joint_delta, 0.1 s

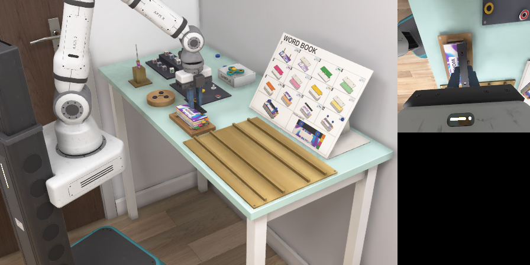R joints 36 8 125 0 46 71, 378 -227 68, 0 0 -100, 96 -29 0, 19. Torso joints 405. Base. Camera -637 -1232 810, 61 60 -51, 68 -73 -4

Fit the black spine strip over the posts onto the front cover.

R501501500500498499498 B500500500
